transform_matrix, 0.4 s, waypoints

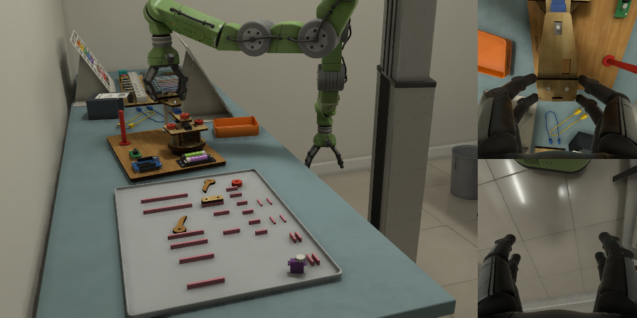R 71 -458 519, 0 0 -100, 99 13 0, 126, tips 18 -74 147, 18 74 147, -18 74 147, -18 -74 147. L 610 57 963, 0 0 -100, 89 45 0, 63, tips 18 39 146, 18 -40 146, -18 -39 146, -18 40 146. Base. Camera 270 1523 1314, 8 -93 -36, -100 -7 -3
right matrix: -0.132 0.991 0.000 0.071 0.991 0.132 0.002 -0.458 0.002 0.000 -1.000 0.519; gripper: 0.126; thumb: 0.018 -0.074 0.147; index: 0.018 0.074 0.147; middle: -0.018 0.074 0.147; ring: -0.018 -0.074 0.147
left matrix: -0.454 0.891 0.000 0.610 0.891 0.454 0.003 0.057 0.003 0.001 -1.000 0.963; gripper: 0.063; thumb: 0.018 0.039 0.146; index: 0.018 -0.040 0.146; middle: -0.018 -0.039 0.146; ring: -0.018 0.040 0.146
base: 0.000 0.000 0.000

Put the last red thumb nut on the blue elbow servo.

right matrix: -0.131 0.991 0.000 0.071 0.991 0.131 0.002 -0.458 0.002 0.000 -1.000 0.520
left matrix: -0.453 0.892 0.000 0.610 0.892 0.453 0.003 0.057 0.002 0.002 -1.000 1.009; gripper: 0.074; thumb: 0.018 0.045 0.146; index: 0.018 -0.045 0.146; middle: -0.018 -0.045 0.146; ring: -0.018 0.045 0.146
